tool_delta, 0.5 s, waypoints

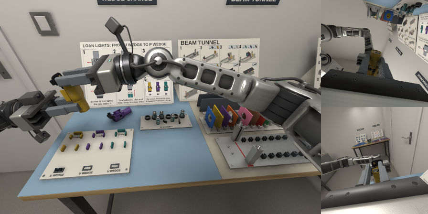R -210 130 285, -99 12 -6, -7 -1 100, 22. L -217 205 292, 99 -12 10, -10 0 99, 28. Base. Camera 397, 0 59 80, 100 0 0

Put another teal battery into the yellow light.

R525501478501471499500 L500500500500500500472 B500500500
